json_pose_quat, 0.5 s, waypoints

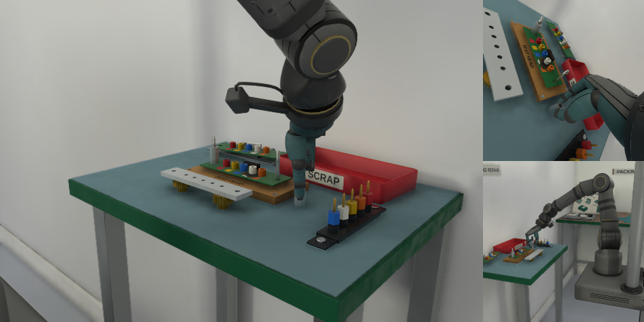R 477 -30 24, 0 0 -100, 87 50 0, 4, tips 12 26 105, 13 49 106, 6 37 53. Base. Camera 39 -319 206, 72 64 -27, 67 -74 0
{"arm": {"position": [0.477, -0.030, 0.024], "rotation": [0.000, -0.499, -0.866, 0.001], "gripper": 0.004, "thumb": [0.012, 0.026, 0.105], "index": [0.013, 0.049, 0.106], "middle": [0.006, 0.037, 0.053]}, "base": [0.000, 0.000, 0.000]}

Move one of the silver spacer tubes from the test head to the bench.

{"arm": {"position": [0.478, -0.016, 0.074], "rotation": [0.000, -0.498, -0.867, 0.001], "gripper": 0.016, "thumb": [0.012, 0.020, 0.105], "index": [0.012, 0.059, 0.106], "middle": [0.006, 0.037, 0.056]}}
